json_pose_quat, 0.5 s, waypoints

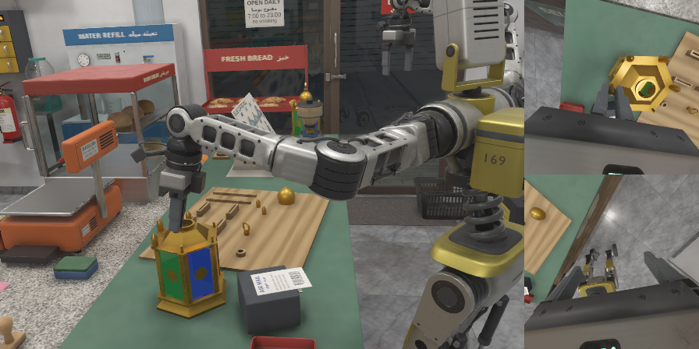R 388 -217 416, 0 0 -100, 0 -100 0, 110. L 283 676 221, 11 18 -98, 66 -75 -6, 13. Base. Camera -445 1040 603, 73 -59 -34, -64 -76 -5
{"right": {"position": [0.388, -0.217, 0.416], "rotation": [0.001, -1.000, 0.000, 0.000], "gripper": 0.110}, "left": {"position": [0.283, 0.676, 0.221], "rotation": [0.065, -0.931, -0.350, -0.083], "gripper": 0.013}, "base": [0.000, 0.000, 0.000]}

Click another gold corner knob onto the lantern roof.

{"left": {"position": [0.280, 0.674, 0.204], "rotation": [0.000, -0.994, -0.014, -0.111], "gripper": 0.000}}
